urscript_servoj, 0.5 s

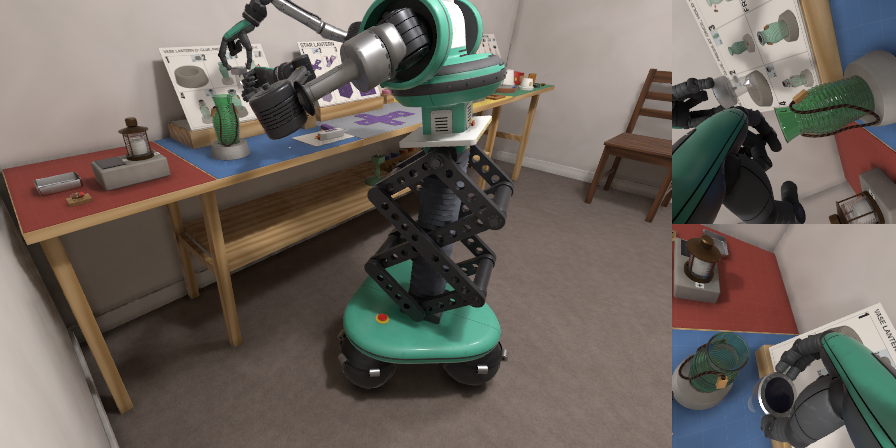R joints 92 0 -47 53 50 -81 7, 672 48 1031, -1 0 -100, 84 55 -1, 47, tips 15 15 124, 24 77 125, 6 77 126, -10 43 56, -22 41 51. L joints 63 47 -67 126 -5 -81 2, 569 166 955, 66 65 -37, -71 70 -3, 21, tips 17 -21 106, 17 -72 107, 7 -43 74, -10 -40 66, -21 -39 60. Torso joints 204. Base. Camera -222 1031 1151, 42 -77 -49, -88 -47 0
servoj([1.5986, 0.0038, -0.8288, 0.9286, 0.8732, -1.4060, 0.1258]) # right
rq_move(129) # right
set_thumb([0.015, 0.015, 0.124]) # right
set_index([0.024, 0.077, 0.125]) # right
set_middle([0.006, 0.077, 0.126]) # right
set_ring([-0.010, 0.043, 0.056]) # right
set_little([-0.022, 0.041, 0.051]) # right
servoj([1.0994, 0.8253, -1.1662, 2.1961, -0.0797, -1.4092, 0.0340]) # left
rq_move(198) # left
set_thumb([0.017, -0.021, 0.106]) # left
set_index([0.017, -0.072, 0.107]) # left
set_middle([0.007, -0.043, 0.074]) # left
set_ring([-0.010, -0.040, 0.066]) # left
set_little([-0.021, -0.039, 0.060]) # left
set_torso([0.204])
set_base([0.000, 0.000, 0.0000])

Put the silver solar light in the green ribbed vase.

servoj([1.7842, -0.2356, -1.0695, 0.5579, 0.9889, -1.2350, 0.2769]) # right
rq_move(169) # right
set_thumb([0.015, 0.024, 0.124]) # right
set_index([0.024, 0.076, 0.125]) # right
set_middle([0.006, 0.071, 0.124]) # right
set_little([-0.021, 0.041, 0.051]) # right
servoj([1.0985, 0.8232, -1.1680, 2.1938, -0.0815, -1.4082, 0.0344]) # left
set_middle([0.007, -0.044, 0.073]) # left
set_base([0.000, 0.000, -0.0005])
